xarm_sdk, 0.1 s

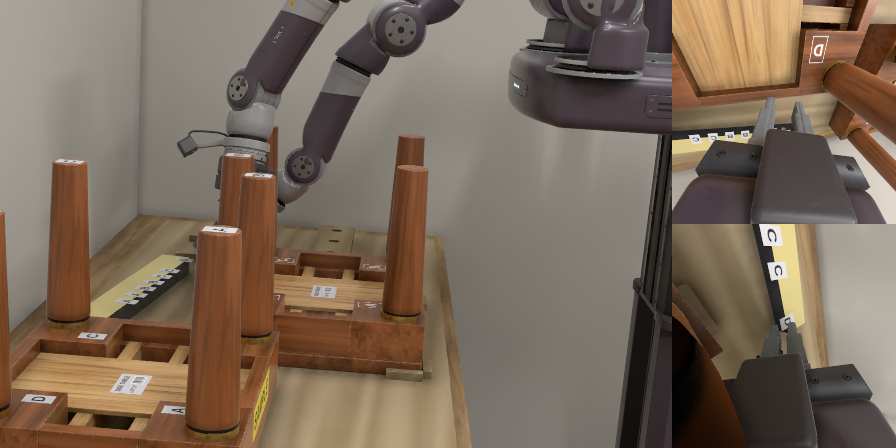R 637 -95 909, 73 4 -68, 68 -10 73, 13. L 554 162 985, 6 27 -96, 15 95 28, 26. Base. Camera 329 1748 1391, 5 -97 -22, -100 -6 6
right.set_servo_cartesian([637.2, -94.9, 909.0, 133.1, -5.5, 87.8])
right.set_gripper_position(114)
left.set_servo_cartesian([554.4, 161.5, 985.3, 163.8, 1.0, 170.4])
left.set_gripper_position(239)
base.move(0.0, 0.0, 0.0)

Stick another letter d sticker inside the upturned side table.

right.set_servo_cartesian([639.1, -95.7, 906.3, 133.1, -5.5, 87.8])
base.move(-0.1, -0.1, 0.0)
